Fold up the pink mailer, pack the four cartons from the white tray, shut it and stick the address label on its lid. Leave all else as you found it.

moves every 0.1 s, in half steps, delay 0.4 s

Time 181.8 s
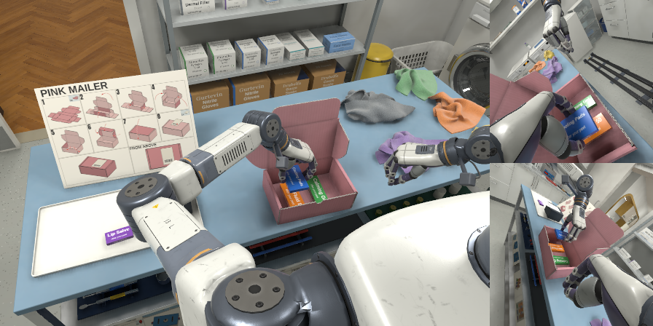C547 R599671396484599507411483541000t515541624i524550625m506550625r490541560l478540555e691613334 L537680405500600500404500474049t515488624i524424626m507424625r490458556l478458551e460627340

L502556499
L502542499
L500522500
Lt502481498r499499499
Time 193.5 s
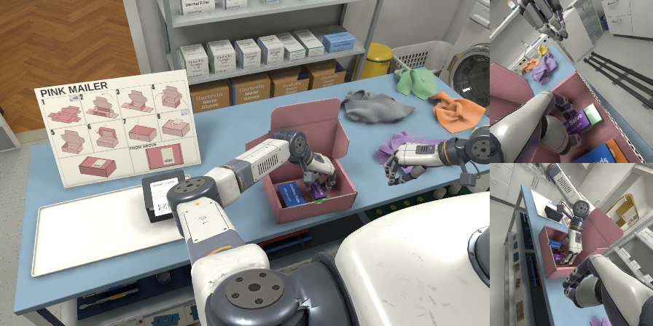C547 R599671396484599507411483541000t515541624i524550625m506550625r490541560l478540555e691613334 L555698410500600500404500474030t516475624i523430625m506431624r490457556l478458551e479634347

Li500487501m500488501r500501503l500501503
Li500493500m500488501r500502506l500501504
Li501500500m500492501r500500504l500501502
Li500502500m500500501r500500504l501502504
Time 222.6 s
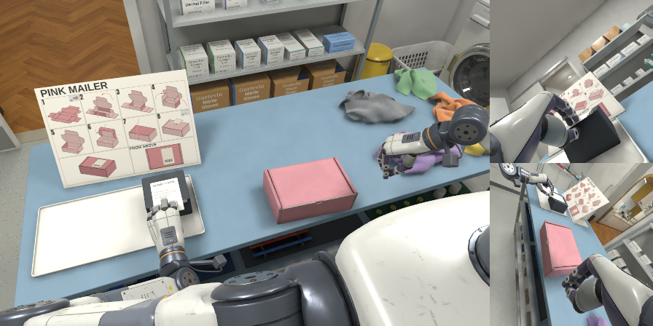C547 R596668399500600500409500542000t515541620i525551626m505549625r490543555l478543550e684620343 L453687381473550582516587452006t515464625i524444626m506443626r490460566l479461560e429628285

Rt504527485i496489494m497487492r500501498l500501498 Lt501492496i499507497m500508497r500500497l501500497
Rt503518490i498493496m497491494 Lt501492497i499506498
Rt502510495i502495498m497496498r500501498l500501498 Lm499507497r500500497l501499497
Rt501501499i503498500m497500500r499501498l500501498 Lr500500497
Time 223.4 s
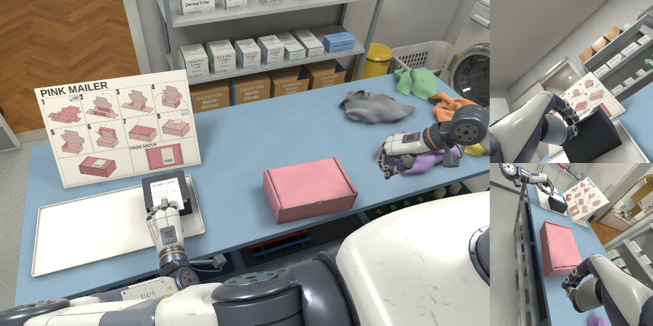C547 R596668399500600500409500542000t516545619i526547624m506548624r490543556l478542551e685620343 L452686382473550583516587453000t515459624i524445626m507444626r490460563l479460556e429628285

Rt504527488i495486493m499486491r500499503 L502466499503500500500
Rt506535481i494481490m499482488r500500501l500500501 L500450497
Rt504525487i495487493m498488492r500501497l500501498 L502440496503500500500t501494499m500503499r499499498l500499498
Rt501517491i497491496m497492495 L500430497
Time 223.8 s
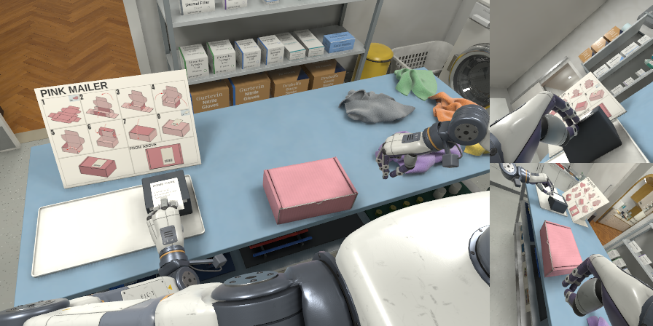C547 R596668399500600500409500542000t515537621i525551626m505551626r490543556l478542551e685620343 L452686382473550583516587453000t515460623i524446626m506445625r490460559l479460554e429628285

Rt500509495i500494497m497496498l500501498 L504430499503500500500e486462488
Rt499501499i500498500m497500501r500501498l500501498 L512434503t501494498i499504498m500504498r500498499
Rt498492502i500504502m498503503r500501498 L532448508
Rt498490502m500504502r499500500l501500500 L562468515
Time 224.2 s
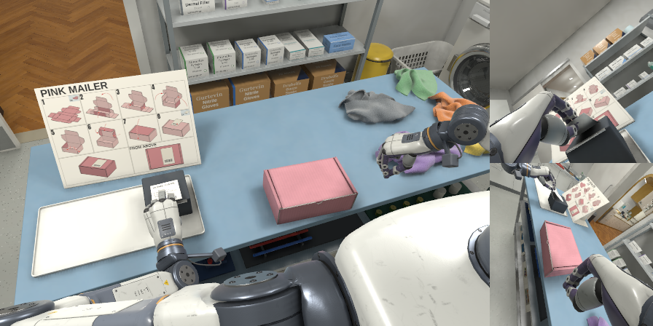C547 R596668399500600500409500542000t516545619i523549625m507547623r490543557l478541552e684620343 L453675381473548583515588454000t515459624i524447625m506447625r490459557l478459552e427623282

Rt499493502r500499502l501499502 L590488521501502502500
Rt501509497i498494498m500495497r500498504l501498504 L605498527e527558558
Rt503526489i496486494m499486492 L607500530e536562566
Rt505535481i494482490m499482488r500500501l500500501 L609500529500502500500e543562565
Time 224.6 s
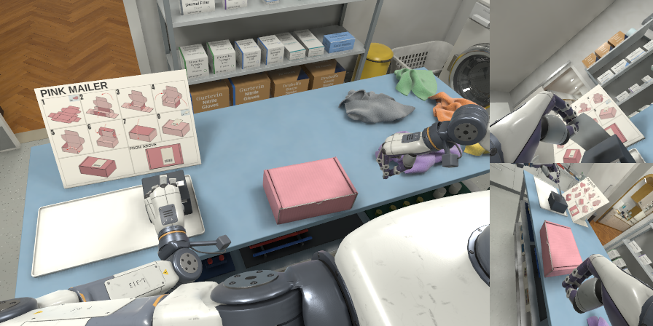C547 R596668399500600500409500542000t515542620i525551626m505549625r490544554l478542550e684620343 L457663382473548584515588455000t515459624i524447625m507447625r490457556l478458551e424617281

Rt504525486i494488493m497487491r500501497l500501498 L609500526e549562563
Rt501517491i496494496m497491494r500501497 L608502525e556560565
Rt501509495i499495498m497495497l500501498 L606502526500502500500e562558563
Rt499501499i501498500m497499500r500501498l500501498 L609500529e569554563
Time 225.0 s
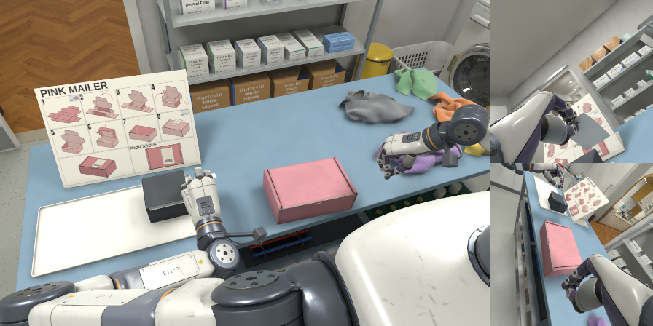C547 R596668399500600500409500542000t516544619i526546624m508547624r490542558l478540553e684621343 L478662388473547584514588455000t515459624i524447625m507447625r490457556l478458551e429628291

Rt498492502i501503502m498503502r500501498 L606500529500502500500e574550559
Rt499491502i501503501r500501500l501500500 L608500528e578544558
Rr500499503l501499502 L606500526500502500500e583540555
Rt501508497i498496498m500495497r500498504l501498504 L608500525500504500500e586536552
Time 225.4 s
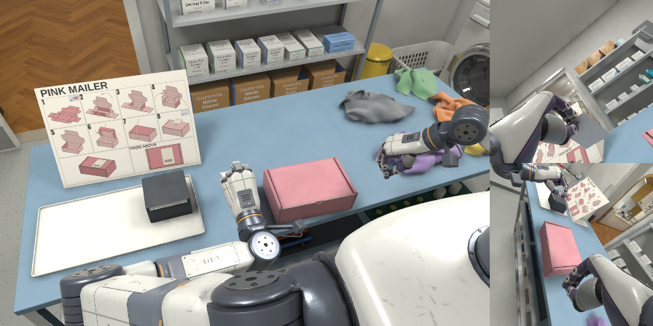C547 R596668399500600500409500542000t515546619i525548625m505548624r490543556l478542551e684620343 L500663393474547584514588455000t515459624i524447625m507447625r490457556l478458551e441640304

Rt503526489i496488494m499487492 L609500526e591532548
Rt505535481i495484491m499482488r500500501l500500501 L608500528e594526546
Rt504527485i496490494m497487491r500501498l500501498 L602500527500502500500e592518540
Rt503518491i497495497m497491495 L590500521e583512532
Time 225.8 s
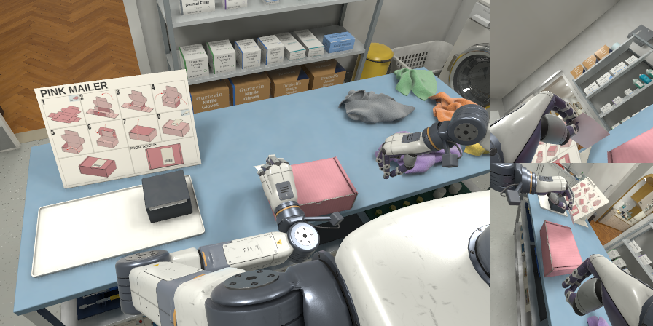C547 R596668399500600500409500542000t514537621i525549625m505551626r490543557l478541551e684620343 L522663399475547585513588455000t515459624i524447625m507447625r490457556l478458551e457650316

Rt502509495i502495498m497495497r499501498l500501498 L576500517e570508524
Rt502500499i505498500m498498499r499501498l500501498 L549500510499502498500
Rt500492502i502504502m500502502r500501498 L529500508
Rt500491502m501503502r500500499 L514500505
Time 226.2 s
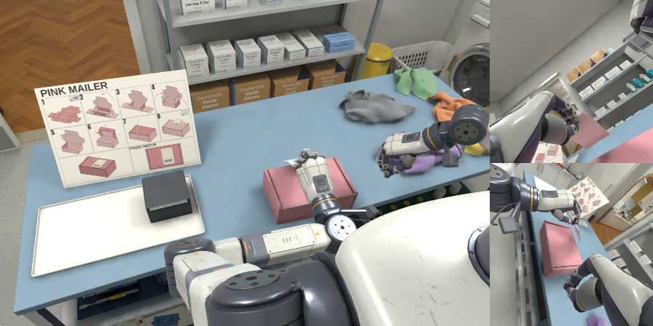C547 R596668399500600500409500542000t513545619i519549625m507549624r490542557l478541552e684620343 L544663404476547585512588455000t515459624i524447625m507447625r490457556l478458551e476655326

Rr500499502l501499502
Rt501509497i499496498m500495497r500498504l501498504 L503502500
Rt504526489i496487494m499486491l501499503
Rt506535481i494483490m499482487r500500501l500500501
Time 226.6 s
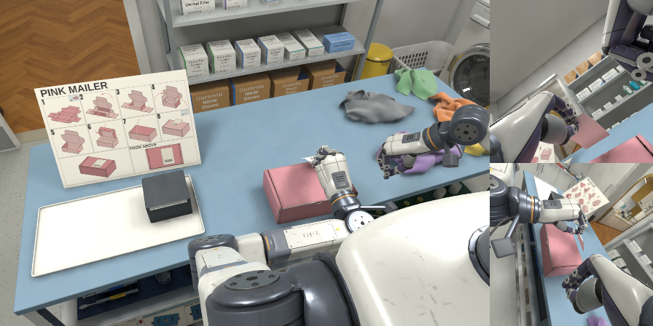C547 R596668399500600500409500542000t514541620i525550626m504550625r490543555l478542550e684620343 L553663407477547585512588454000t515459624i524447625m507447625r490457556l478458551e487657329

Rt504526486i495490494m497487491r500501497l500501498
Rt503518491i497495497m497491495
Rt502509495i500496498m497495497l500501498
R498500501500498500500t501503497i501497499m496498499r500501498
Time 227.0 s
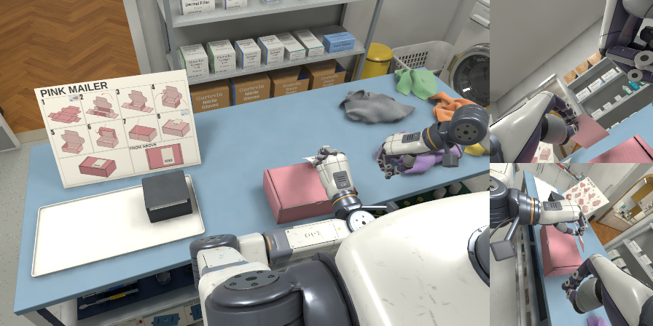C547 R596668399500600500409500542000t515543619i525544624m508548624r490542559l478541553e684620343 L554663407477547585512588454000t515459624i524447625m507447625r490457556l478458551e488657330

R473500521500484500500t500497499i501503501m498503500r499500500 L501510494
R440500547498464501500t500485502i503514503m500514503r500499502l500500503 L500526490501502502500
R416500568498452501500t500476504i504526504m501524503r500498506l501497506 L500536487
R410500570500450500500t499478504i501522502m501522502r500498509l501498505 L500536487500502500500
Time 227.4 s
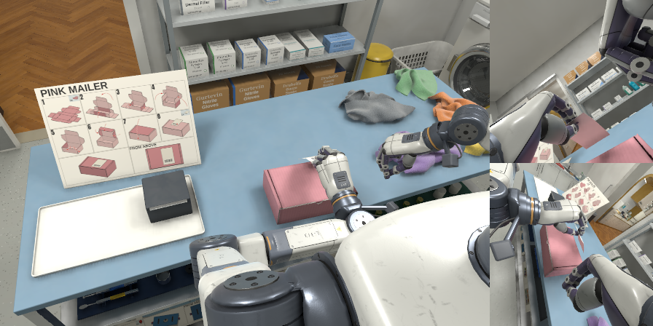C547 R596668399500600500409500542000t515545619i524547624m505549624r490542556l478542551e684620343 L554663407477547585512588454000t515459624i524447625m507447625r490457556l478458551e488657330

R411502562502452499500i499514500m501512500 L502536483
R416504548502458499500t500496501i497504498r500500504l500500502 L504534479e504508489
R418510525500472500500r500500502 L506528478
R419518507500488500500t501501501i499499499m500499499l500500502 L505524484
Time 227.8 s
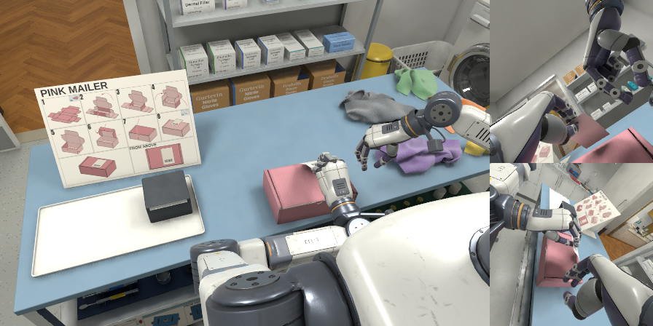C547 R584668409499600499402500519025t515527621i528567628m505567627r490541560l478540555e673628353 L554668405478547586511588455000t515459624i524447625m507447625r490457556l478458551e488658328

R428524495500496500500 L504520489
R438520492i499499500l501500501 L502512493
R455514492m501500500l501500501 L502506496
R471508495t500501501
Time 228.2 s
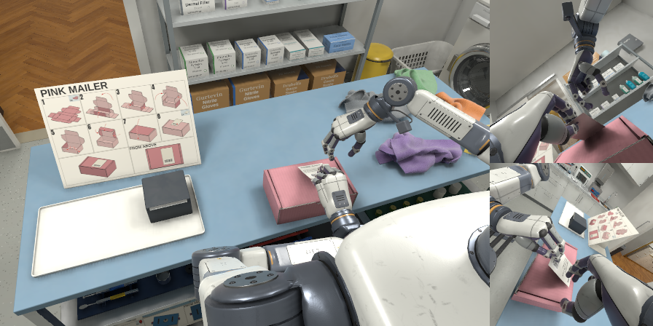C547 R566670417500600499400500493039t514519623i525574626m505574627r490540565l478540557e652632368 L555674401478547586512588455000t515459624i524447625m507447625r490457556l478458551e489660325

R486504498i500499499m501499500 L500502500
R494504499l500499501
hold
R499500498
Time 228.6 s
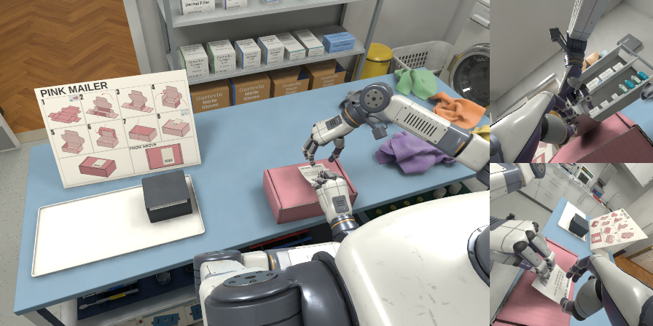C547 R554673415500600499400500492038t515520624i524573626m506573626r490540566l479540559e642635371 L555677399478547586512588455000t515459624i524447625m507447625r490457556l478458551e489661324

hold
hold
hold
R494528492e500506497
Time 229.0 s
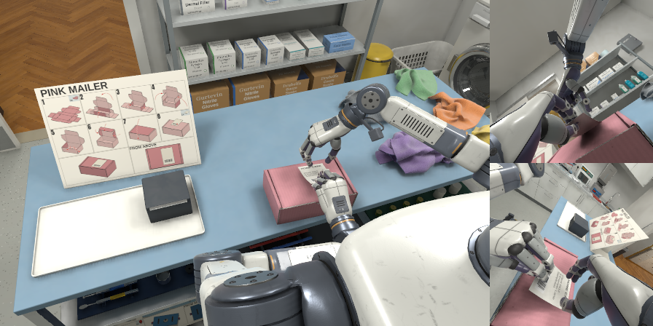C547 R553674415500600499400500493036t515521624i524572625m507572626r490540566l478539560e641635371 L555677400478547586512588454000t515459624i524447625m507447625r490457556l478458551e489661324

R489554486502500499500
R490558487 L498502501
R495538496 L498504504
R499530498
R502528499
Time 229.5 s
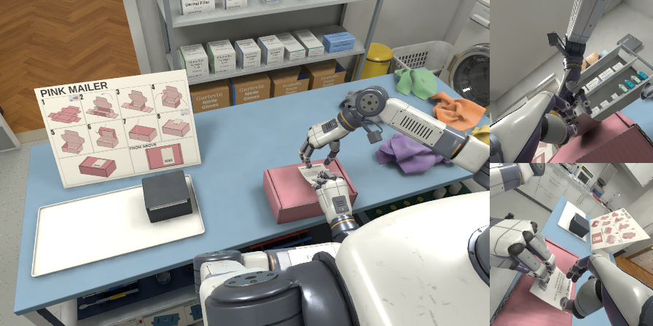C547 R552677414500600499400500492036t515521624i524572625m507572626r490540566l478539560e641636371 L555677399478547586512588454000t515459624i524447625m507447625r490457556l478458551e489661324

R503526498
R503524498499500498500i500502501 L500502503
Rt500501500m499501500
Ri501503501
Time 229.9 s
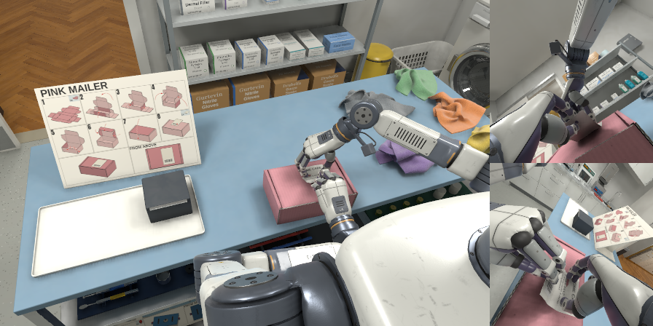C547 R551684413499600500400499493035t515521624i523571625m507572626r490540566l478539560e640639369 L555677400478547586511588455000t516459624i524447625m507447625r490457556l478458551e489661324

hold
Ri501503501m500501500
Ri501504501
L498502507
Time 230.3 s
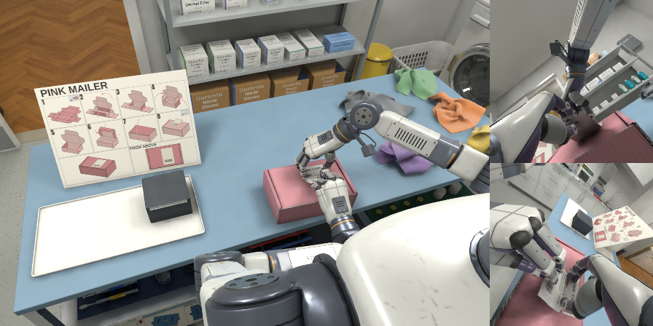C547 R551684414499600501400499493035t515521624i523571625m506572625r490540566l478539560e639639369 L555677400478547586511588455000t516459624i524447625m507447625r490457556l478458551e490661324

Lt500493498i499503499m499503499
R503524498t500502500i502504501
hold
Ri502505501
Rm500499500
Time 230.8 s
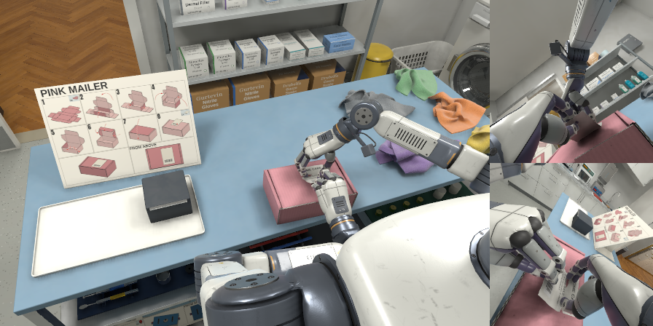C547 R551684414499600501400499493036t515521624i523571625m506573625r490540566l478539560e639639369 L555677400478547586511588455000t515458623i524447625m507447625r490457556l478458551e489661324

Lt500497499i500502499m500502499
Lt500499500i500501500m500501500
Lt500502500i500498500m500498500
Ri501505501 Lt500504500i500496500m500496500
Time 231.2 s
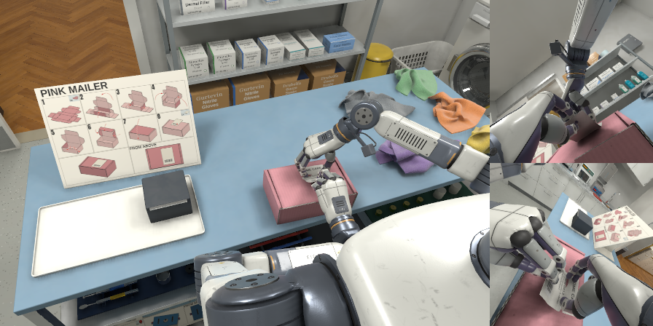C547 R551684414499600501400499493036t515521624i524571625m506573625r490540566l478539560e639639369 L555677400478547586511588455000t515458624i523446625m506446626r490457556l478458551e489661324

Lt500510500i500491500m500489499r500501502l500501501
Lt499514500i500491500r500502504l500501504
Lt499514500r500501503l500501503
Ri501505501m501501500 Lt499510500r500501506l501501505
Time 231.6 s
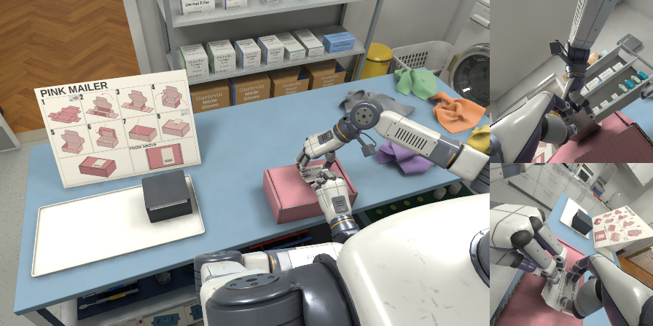C547 R551684414499600501400499493035t515521624i524572625m506572625r490540566l478539560e639639369 L555677400478547586511588455000t516459624i524445625m506445626r490457556l478458551e489661324

Ri501505501 Lt499506500l500500503
Lr500500504l500500503
Rt500500501 L499502498t499500500r500500502
L501500492r500500502
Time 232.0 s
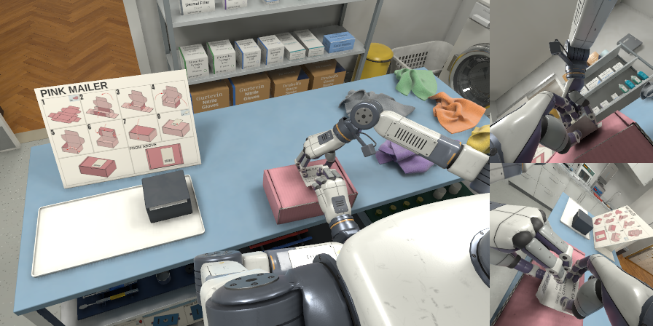C547 R551684414500600501400500493035t515522624i524572626m506572625r490540566l478539560e639639369 L555678400478547586511588455024t516474624i524435625m506435625r490459559l478460554e489661324

L504498482t498497501l501500501
Rm499500500 L506494475497500500500t498496501r500501501
L501482466490502497500t499495500e484498492
L487466464478506494500t501496500l500501501e459492494
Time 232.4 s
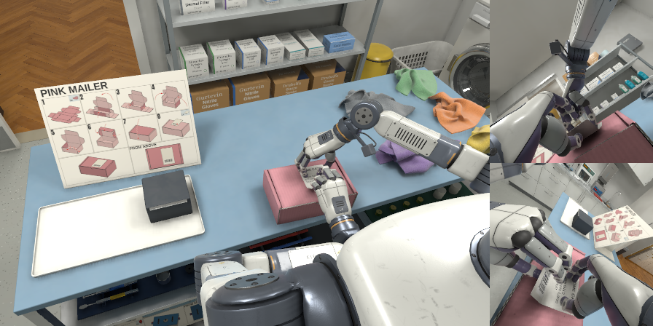C547 R551684414500600501400500493035t515522624i524572626m507573625r490540566l478539560e639639369 L555678400478547586511588455028t516478624i524435625m506435625r490459564l478460558e489661324

L459458466467514493500e420480489
Rt499499500i501503500 L421460467461526495500e372462478
L394468471459534496500e336436468
Ri500503500 L384474474460538498500e327408460
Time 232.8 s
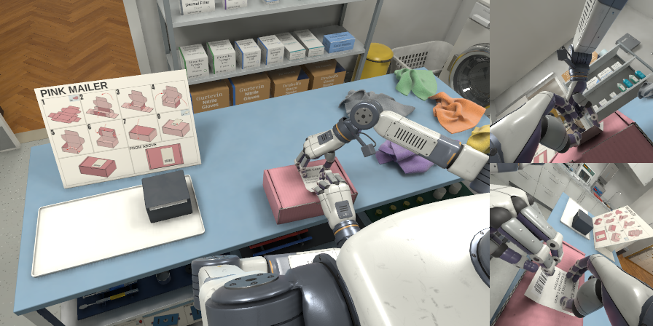C547 R551684414499600501400500493036t515522625i524573626m506573625r490540566l478539560e639639369 L556675393480551584512586451024t514474625i524435625m506435625r490460566l479460559e488662322

Ri500502500 L386478480460538501500e335384451
Rt499499500m501500501 L389486488461540505500e351364441
L391492494462542507500e372352433
L389494495461542505500
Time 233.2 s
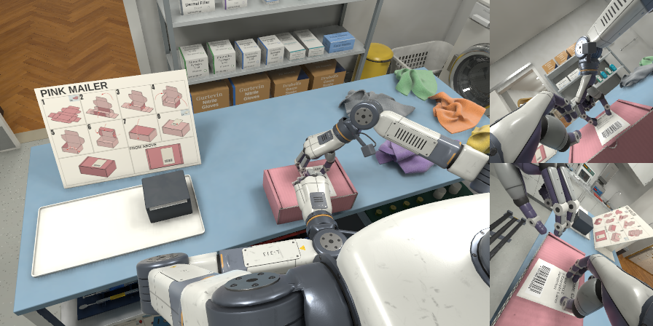C547 R551684414500600501400500493036t515522625i524573625m506572625r490540566l478539560e639639369 L540668386496572569503569428022t515472625i524435625m506435625r490460566l478461559e465655318

L409494494468534502500
Ri500501500m500501501 L450494501483518501500
Rm500502501 L485500504
hold
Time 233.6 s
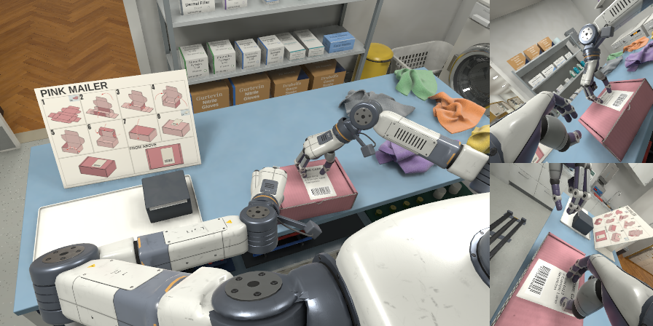C547 R551684413500600501400500493036t515521624i524574625m506571625r490540566l478539560e639639369 L518666381509588547478547415022t515472625i524435625m506435625r490460566l478461559e434628307

Rt499501500
hold
Rt500505499i500498500m500499500r500500499l500500499
Rt501509499i500496500m500496500r500500497l501500497 L498504504
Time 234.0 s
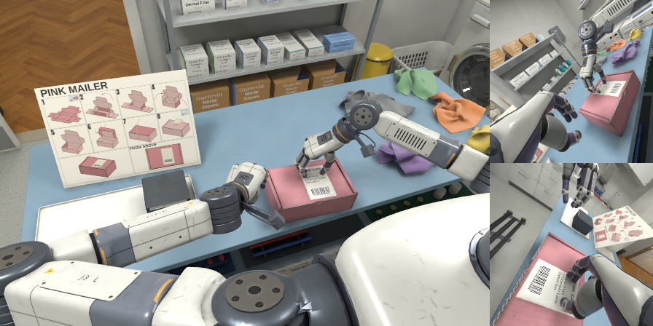C547 R551684413500600501400500493037t515521624i524574625m506571625r490540566l478539560e639639369 L509665380513593536467538414022t515472625i524435625m506435625r490460566l478461559e425613298

Rt501511498i499495499m500496499
Rm500496499r500500497l501501497
Rt501508499m500499500r500500497l501501497
Rt500501500i500497500m500502500
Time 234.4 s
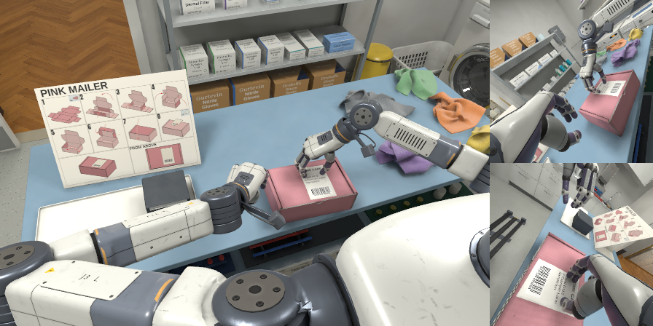C547 R551684413499600501400500493036t515521624i524574625m506571625r490540565l478539559e639639369 L509665380513593535467538413022t515472625i524435625m506435625r490460566l478461559e426613298

Rt500498501m500503501r500500497l500500498 L501502504
R506518501t500496501m500503501r500501498l500501499
R505504504i500499500r500501500l500501500
R506486508500498497500t499495501m500503501r500501502l500500502
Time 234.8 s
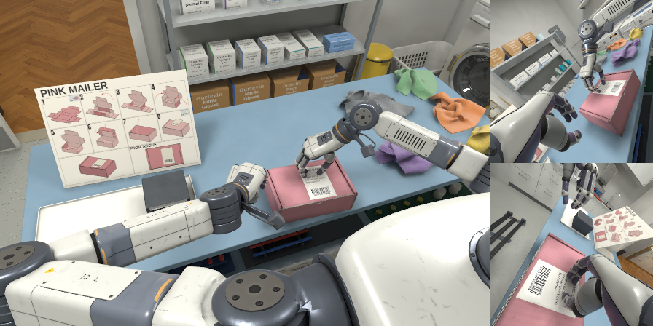C547 R551684413499600500400499493026t516529623i523573624m506567624r490540561l479540555e639639369 L509665380513593535467538413022t515472625i524435625m506435625r490460566l478461559e426613298

R499486518
R490492523t500496501i500501501m500502501r500499505l500499505
R489514516r500499505
R495528506m500501500r500499503
R501526502t500499500r500500501
